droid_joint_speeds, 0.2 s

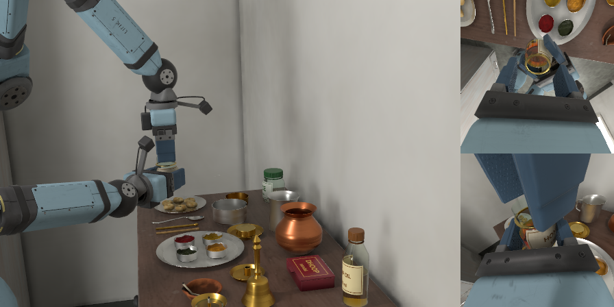R joints 70 -18 -101 66 -144 -14 -143, 440 426 170, -10 99 0, 99 10 0, 55. L joints 141 -16 146 125 56 41 157, 440 422 226, 0 0 -100, 71 -71 0, 66. Torso joints 276. Camera 1239 -443 507, -57 79 -24, 82 57 -4

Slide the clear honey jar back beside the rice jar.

[0.01, 0.00, -0.01, -0.01, 0.00, -0.01, 0.01, 0.52, -0.05, 0.04, 0.05, -0.01, 0.03, -0.07, -0.01, 0.30, -0.004]
